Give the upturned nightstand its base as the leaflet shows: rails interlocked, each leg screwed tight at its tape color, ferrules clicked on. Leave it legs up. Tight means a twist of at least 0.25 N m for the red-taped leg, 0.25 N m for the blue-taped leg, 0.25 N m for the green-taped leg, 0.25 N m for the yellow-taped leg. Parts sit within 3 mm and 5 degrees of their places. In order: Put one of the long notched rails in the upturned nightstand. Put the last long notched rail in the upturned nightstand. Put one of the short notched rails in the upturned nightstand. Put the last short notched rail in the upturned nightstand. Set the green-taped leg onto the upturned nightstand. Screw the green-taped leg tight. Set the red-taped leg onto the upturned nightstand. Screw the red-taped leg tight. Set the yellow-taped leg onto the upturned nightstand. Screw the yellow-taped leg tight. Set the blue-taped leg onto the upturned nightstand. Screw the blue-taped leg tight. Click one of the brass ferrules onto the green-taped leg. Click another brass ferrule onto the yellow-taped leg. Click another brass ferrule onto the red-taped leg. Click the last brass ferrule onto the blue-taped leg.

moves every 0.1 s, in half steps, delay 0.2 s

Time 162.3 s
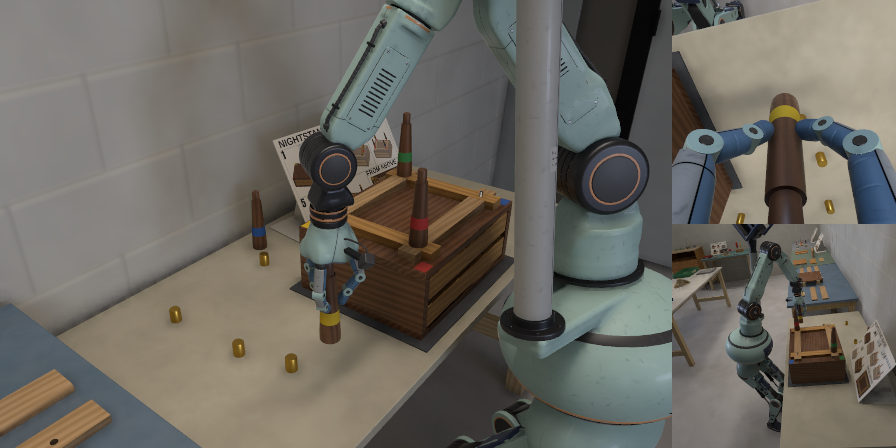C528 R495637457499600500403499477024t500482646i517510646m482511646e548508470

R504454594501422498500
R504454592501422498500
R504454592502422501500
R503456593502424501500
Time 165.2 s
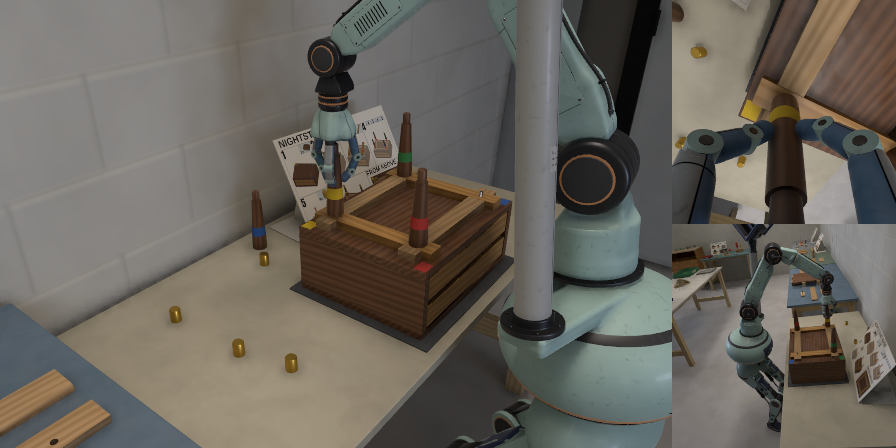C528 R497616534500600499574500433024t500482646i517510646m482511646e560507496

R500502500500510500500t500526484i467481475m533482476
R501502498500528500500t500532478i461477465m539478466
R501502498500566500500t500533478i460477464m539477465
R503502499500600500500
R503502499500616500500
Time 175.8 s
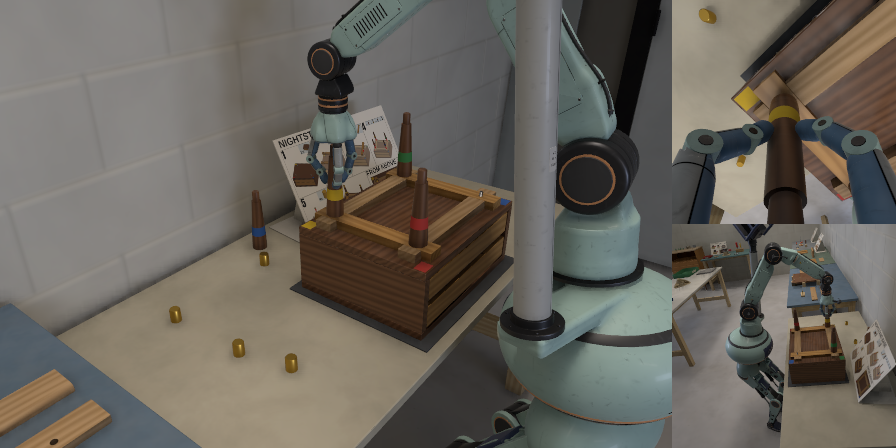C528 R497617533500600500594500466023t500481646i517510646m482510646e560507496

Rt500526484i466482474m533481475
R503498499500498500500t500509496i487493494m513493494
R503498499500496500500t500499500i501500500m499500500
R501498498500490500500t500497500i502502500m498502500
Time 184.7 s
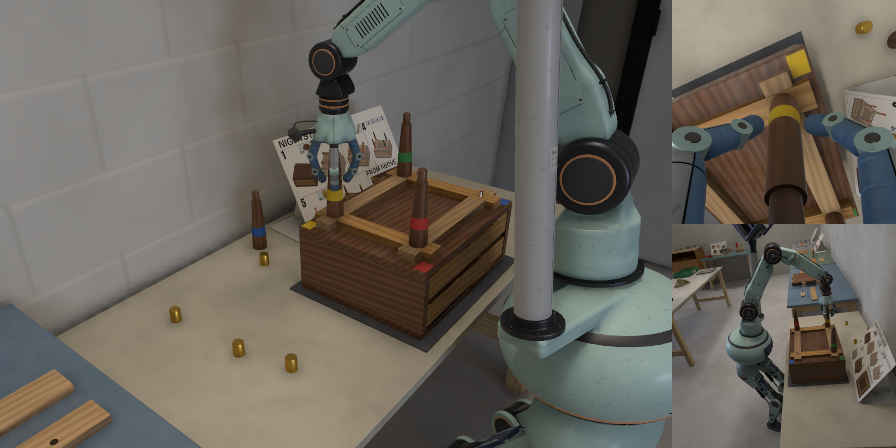C528 R498617533500600501490499600042t500472647i525514646m475515646e560507496

R500500500500380500500
R500500500500380500500
R500502500500380500500
R502500501501380498500
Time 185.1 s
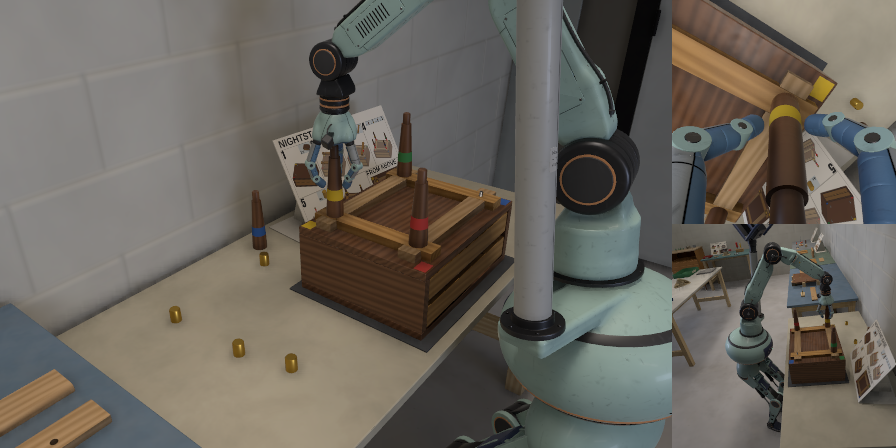C528 R498617533499600501416499554042t500472647i525514646m475515646e561507496

R502500501501382498500
R499500502500378500500
R499500502500380500500
R500500500501380498500
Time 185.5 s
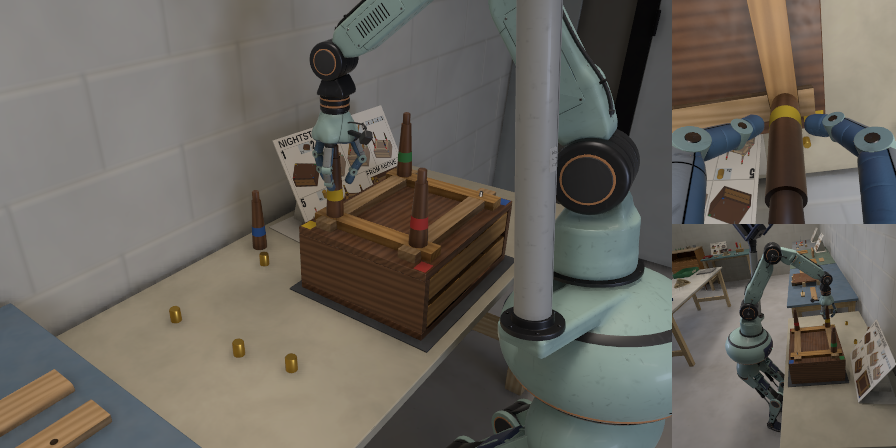C528 R498617533499600501405499468042t500472647i525514646m475515646e561507496

R500500500501380498500
R498500499500380500500
R500500500500380500500
R500500500500380500500
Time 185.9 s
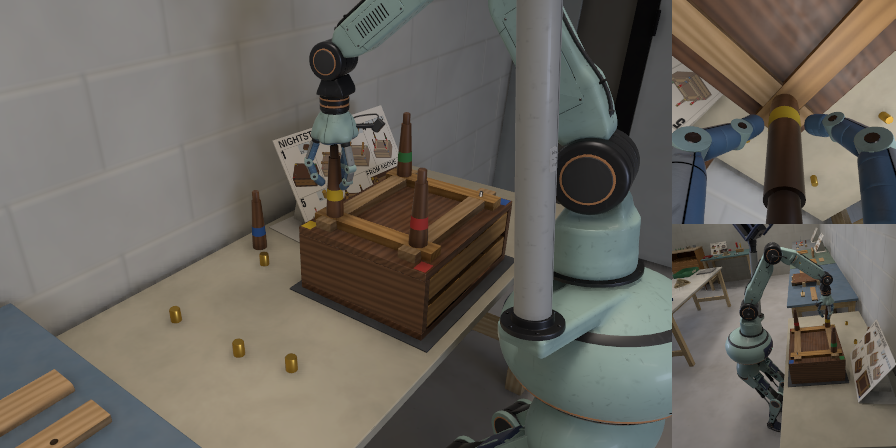C528 R498617533499600501466500406042t500472647i525514646m475515646e560507496

R500500500500380500500
R500500500500388500500
R500500500500430500500
hold
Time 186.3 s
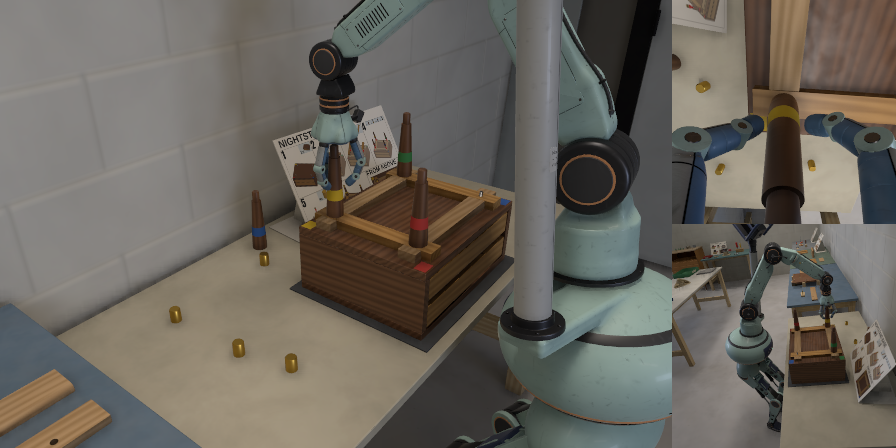C528 R498617533499600500552500415042t500472647i525514646m475515646e560507496

R500500500500496500500
hold
hold
Rt500505500i496498500m503498500
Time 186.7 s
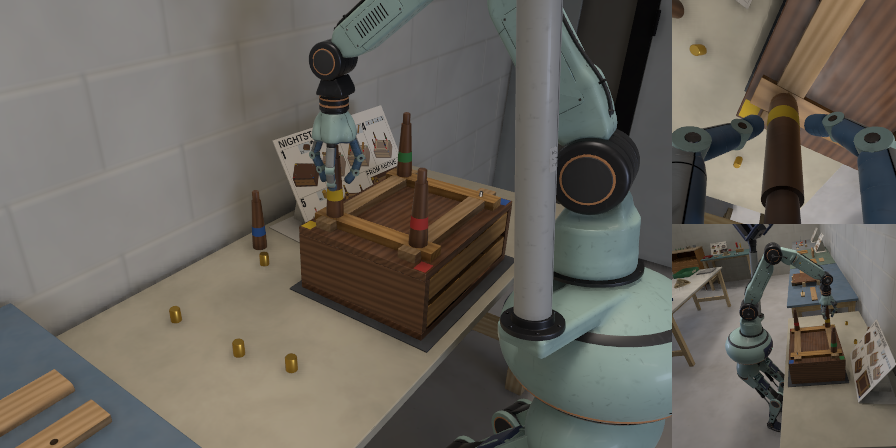C528 R498617533499600500576500435042t500472647i525514646m475515646e560507496

hold
R500500500500502500500t500505500i496498500m503498500
Rt500505500i496498500m504498500
R500500500500502500500t500505500i496498500m504498500
R500500500500506500500t500501500i496498500
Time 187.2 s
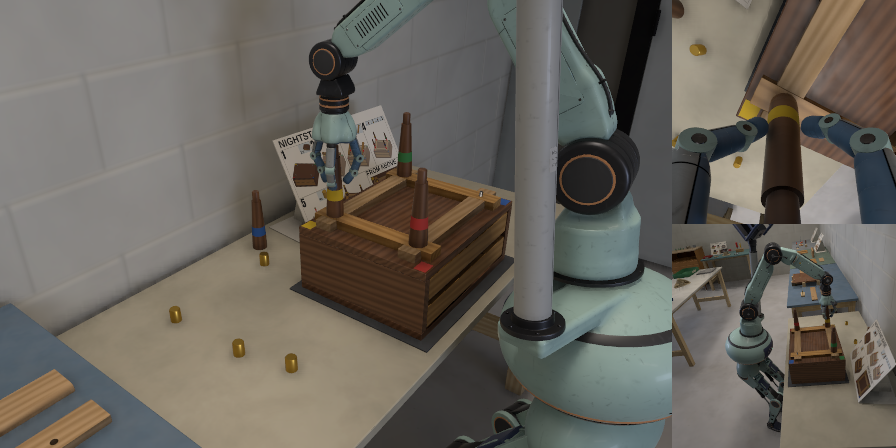C528 R498617533499600500576500435034t500476647i522513646m478513646e560507496

R500500500500516500500t500499499i496498500m504498500
R500500500500532500500t500502499i499500500m500499500
R500500500500566500500t500516493i483490491m516490491
R500500500500600500500t500529485i468482476m531481477
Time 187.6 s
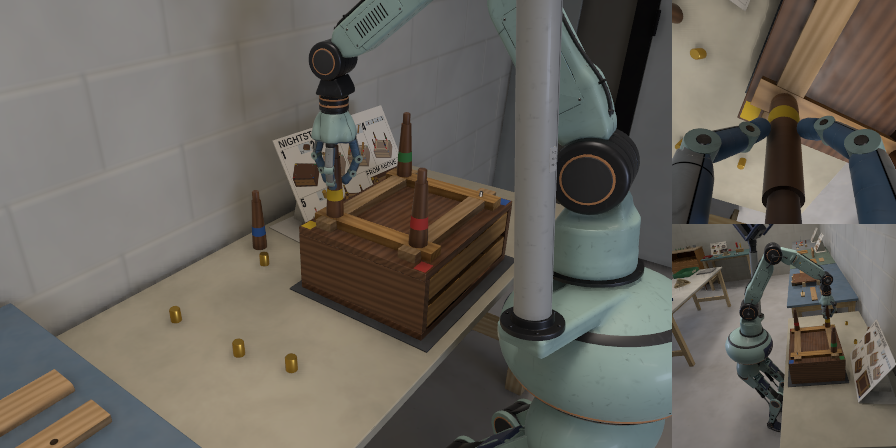C528 R498617533499600500572500430028t500477647i519511647m481512647e560507496

R500500500500614500500t500536476i459477462m541476463
R500500500500618500500
R501498498500620500500t500534477m539476464
R501498498500618500500
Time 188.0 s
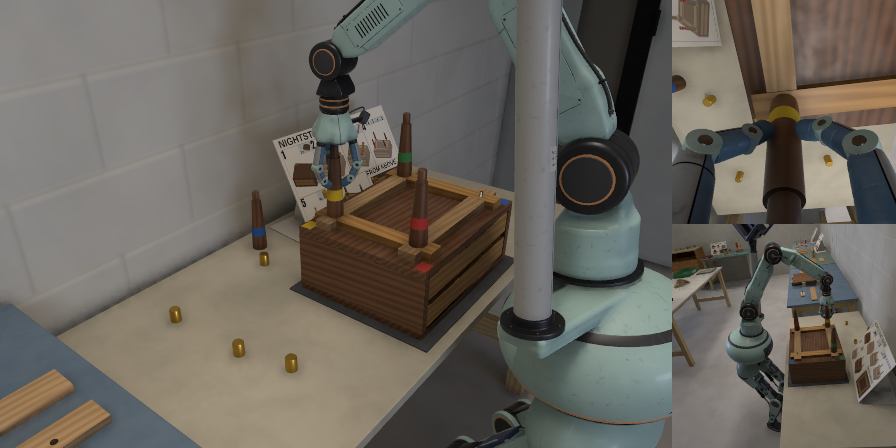C528 R498617533499600500515500401023t500481646i517509646m483511646e560507496

R501498498500618500500
R501498498500620500500
R501498498500618500500
R500498500499618502500
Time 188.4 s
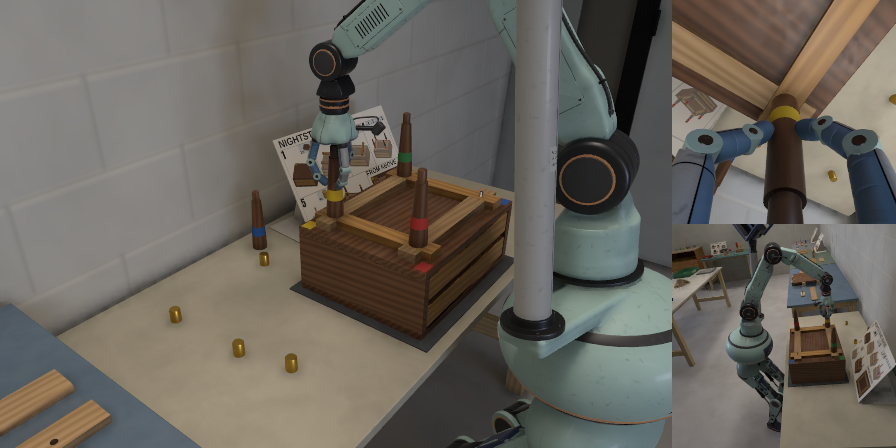C528 R498617533499600501432500427023t500482645i517509646m483512645e560507496

R500498500499620502500
R500498500500620500500i459479464
R500498500500618500500
R500498500502618501500
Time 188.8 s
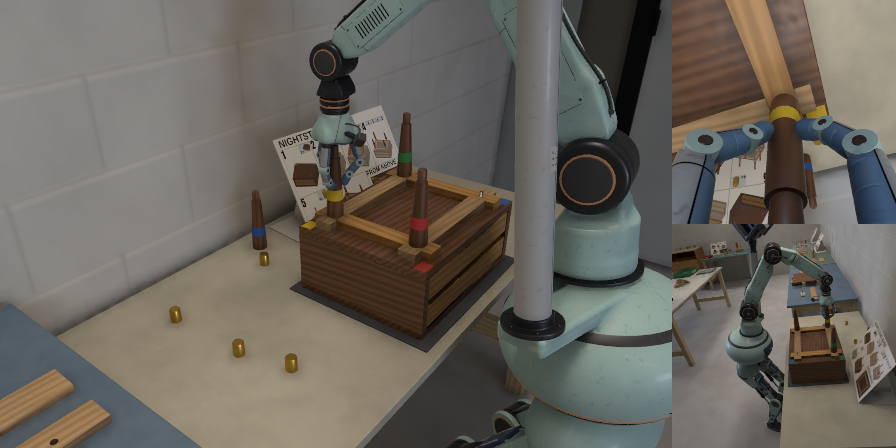C528 R498617533499600500400499506023t500482645i517509646m483512645e560507496

R500498500500620500500
R500498500500618500500
R502498501500618500500
R502498501502620501500t500533478i459480463m538475465
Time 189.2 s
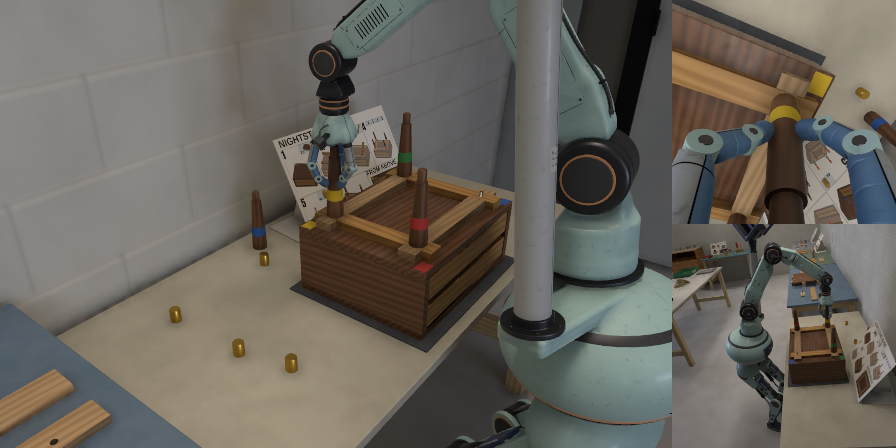C528 R498618533500600501442499581023t500482645i517510646m483512645e560507496

R502498501502620501500
R502498501500618500500
R502498501500620500500
R502498501500618500500
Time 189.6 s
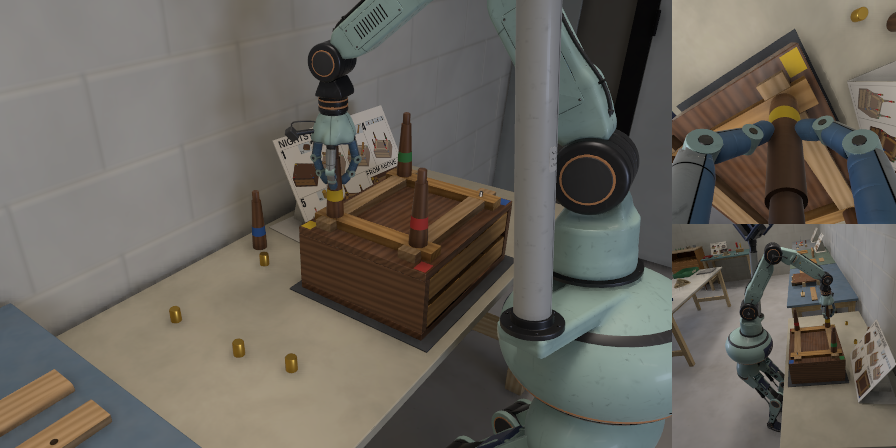C528 R497618533500600501526499596023t500482645i517510646m483512645e560507496

R502498501500618500500
R503498499500620500500
R503498499502620501500
R503498499500610500500
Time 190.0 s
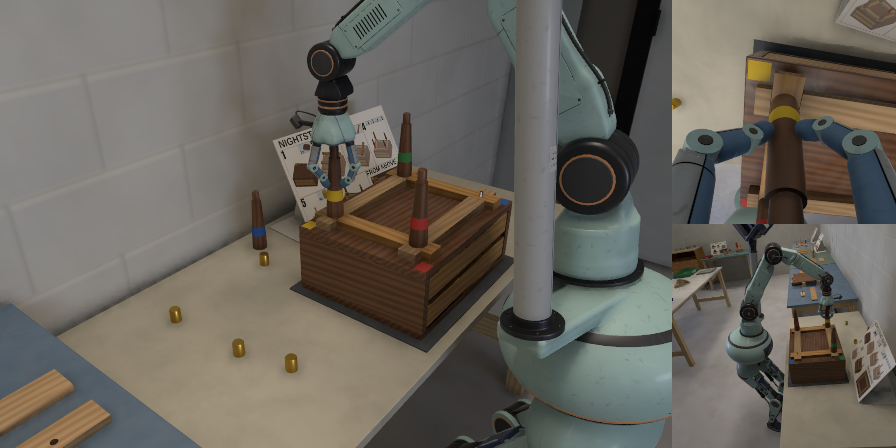C528 R497618533500600500592500540023t500482645i517510646m483512645e560507496

R503498499500570500500
R503498499500526500500i458481464m539476465
hold
hold
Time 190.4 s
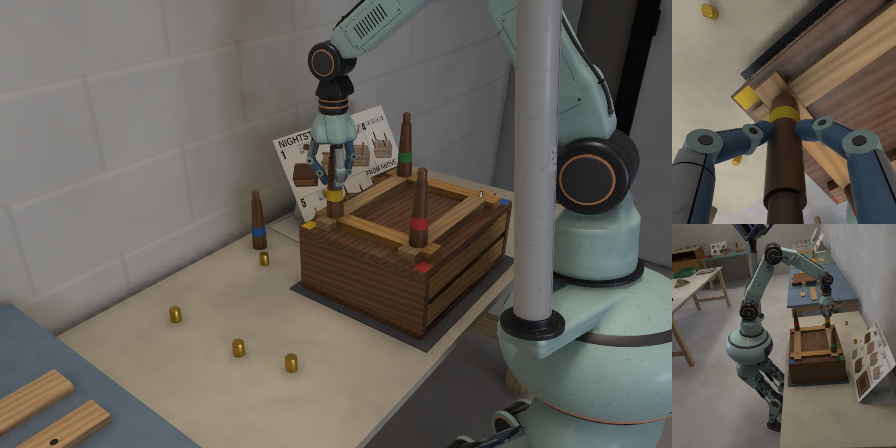C528 R497618533499600500595501468023t500482645i517510646m483511645e560507496

R503498499500496500500t500526484i466483475m532481476
R503498499500494500500t500509496i487494494m512493494
R501498498501490498500t500499500i501500500m499500500
R501500498501478498500t500497500i503501500m498502500
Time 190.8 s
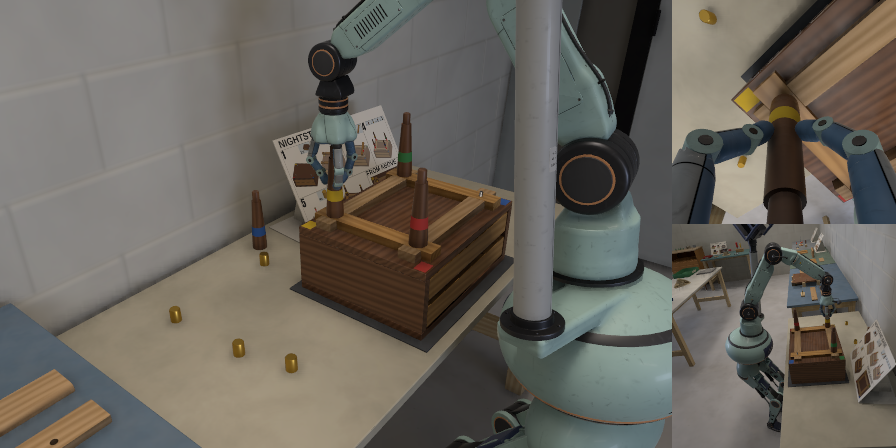C528 R497618533499600500594501466023t500482645i517510646m483511645e560507496

R501500498500440500500t500496500i504502500m497503500
R501500498500404500500t500493500i507503500m494504500
R501500498500386500500t500492500i506503500m495502500
R500500500500384500500t500495501m496501501
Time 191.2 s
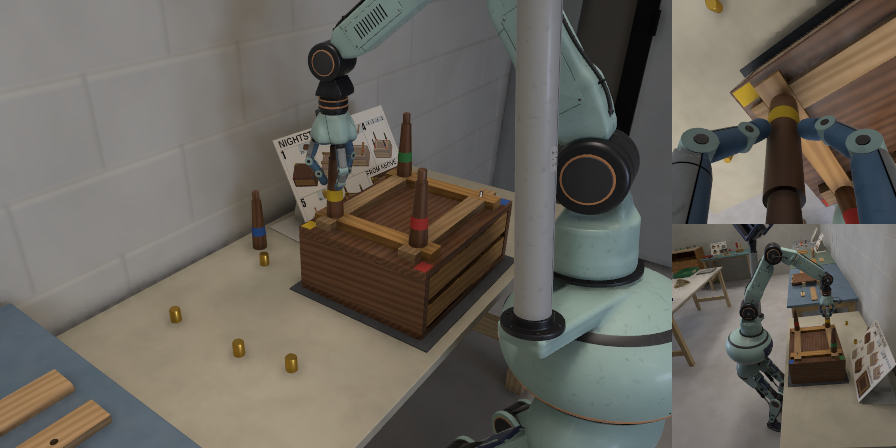C528 R497618533500600500599500488030t500477646i520511646m480513646e560507496

R500500500500384500500i501501500
R500500500500384500500
R500500500501384498500m500499500
R500500500501384498500
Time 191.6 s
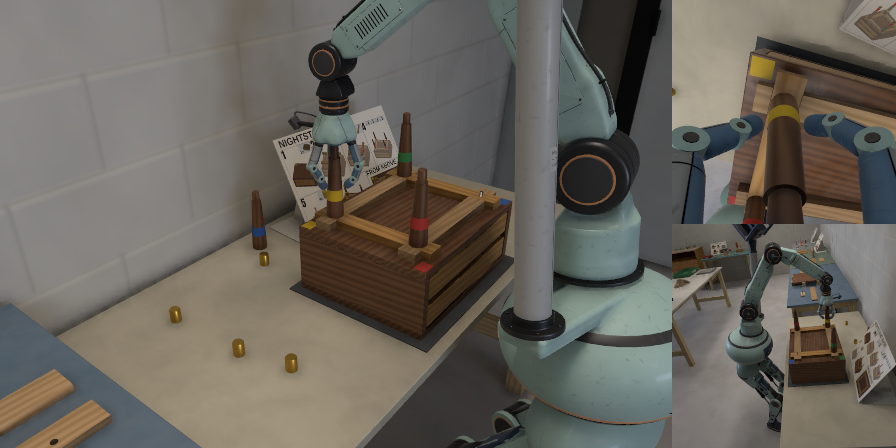C528 R498618533500600501574500567042t500471647i525514646m475515647e560507496

R501500498498384499500
R500500500498384499500
R502500501500382500500
R502500501500384500500
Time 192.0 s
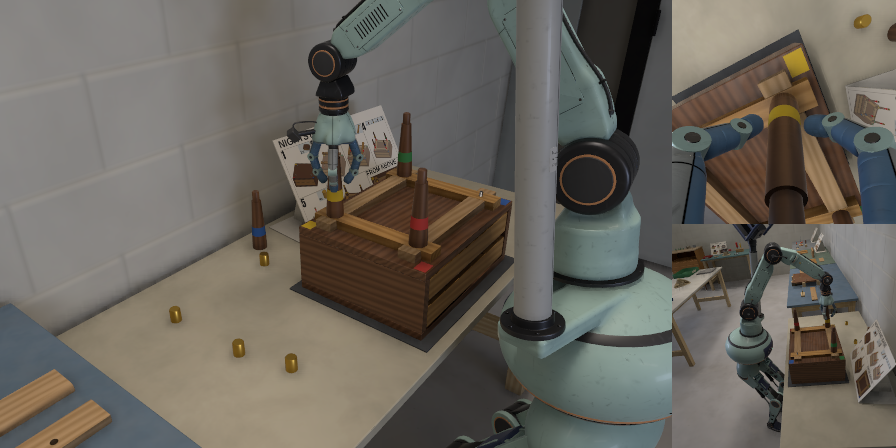C528 R498617533500600501497499600042t500471647i525514646m475514647e560507496

R500500500500384500500
R500500500501386498500
R500500500501382498500
R500500500500382500500
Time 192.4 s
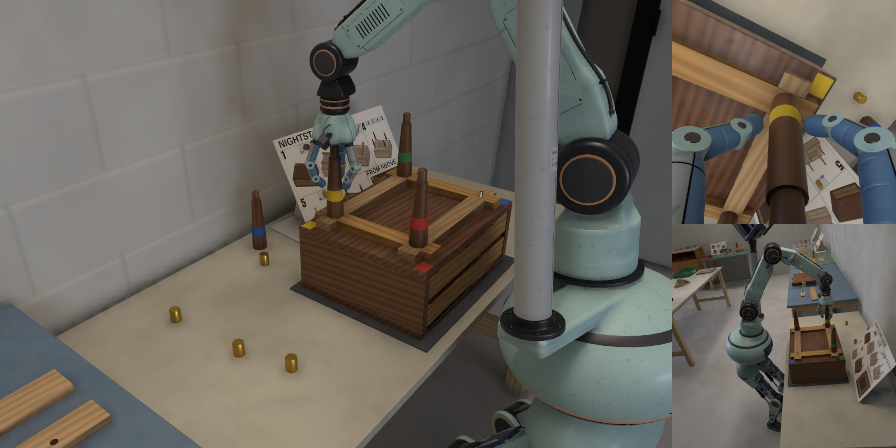C528 R498617533499600501421499562042t500471647i525514646m475514647e560507496

R500500500500382500500
R500500500501384498500
R499500502501384498500
R499500502498384499500
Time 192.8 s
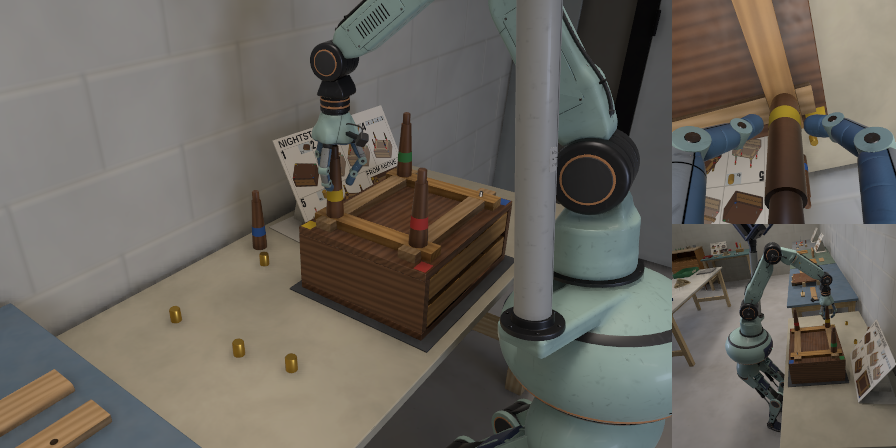C528 R498617533499600501402499480042t500471647i525514646m475514647e561507496

R500500500498384499500
R500500500500390500500
R500500500502432501500
R500500500500476500500
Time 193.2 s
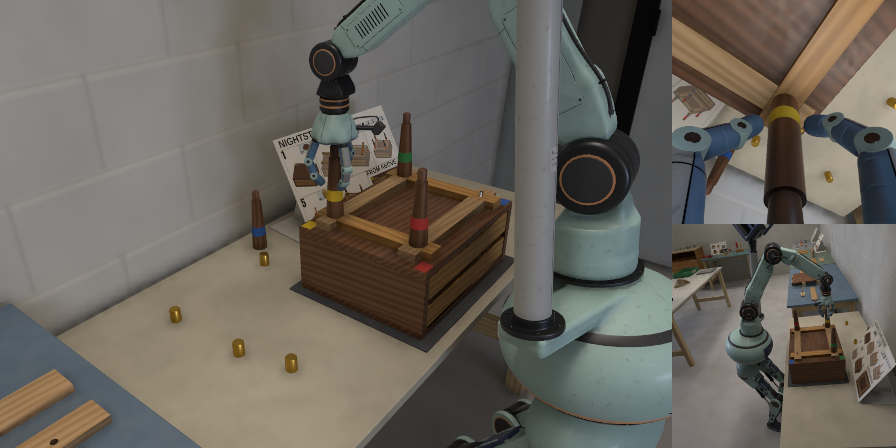C528 R498617533499600500453500412042t500471647i525514646m475514647e560507496

hold
hold
Rt500506500i497498501m505498500
hold
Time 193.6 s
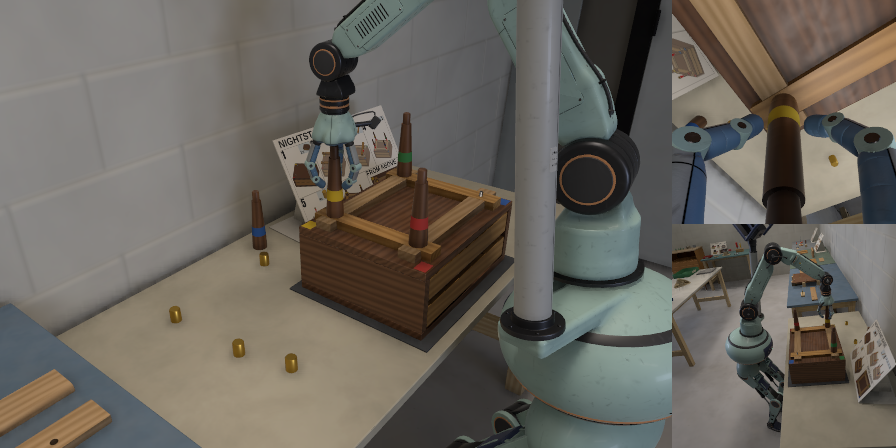C528 R498617533499600500482500402042t500471647i525514646m475514647e560507496

R500500500500502500500t500506500i496498500m505498500
Rt500506500i495497500m505497500
R500500500500502500500t500506500i495497500m504497500
R500500500500506500500t500506500i495497500m504497500
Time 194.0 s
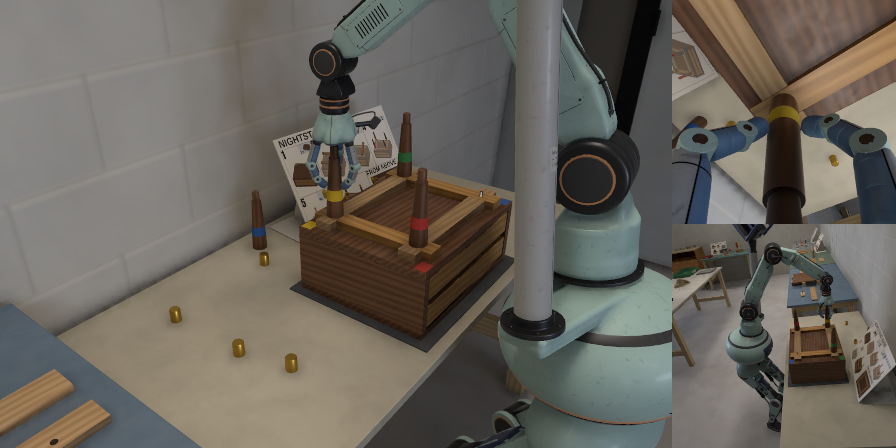C528 R498617533499600500481500402033t500477647i522513647m479513647e560507496

R500500500500516500500t500500499i495497499m500500499
R500500500500532500500t500515492i483490490m518489490
R501502498500564500500t500528483i468482476m533480475
R500500500500596500500t500531482i465482473m536478472
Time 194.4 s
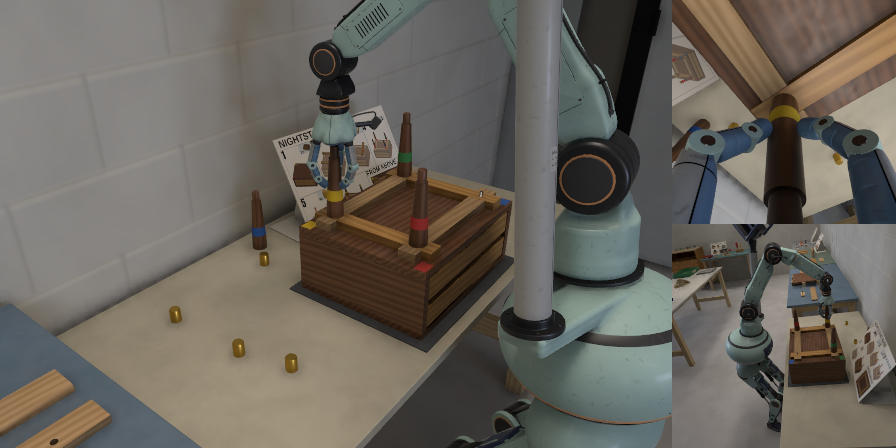C528 R498617533499600500475500403027t500479648i519510647m481512648e560507496

R500498500500612500500t500528483i467483475m533479474
R500498500500614500500t500531481i463482471m536476470
R500498500500616500500t500533478i460480466m538474465
R500498500500614500500t500535476i459479463m540473462
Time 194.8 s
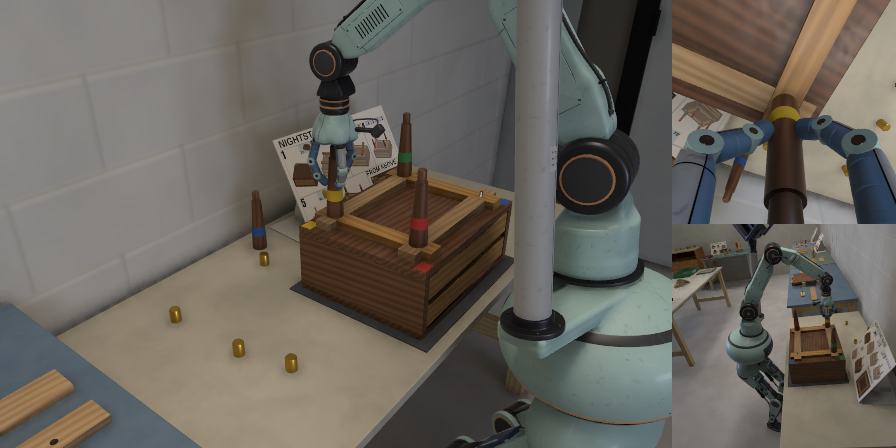C528 R498618533499600500423500436023t500482646i518509646m483512646e560507496

R500498500500616500500
R500498500500616500500i459480463m539474463
R500498500502616501500
R500498500502616501500
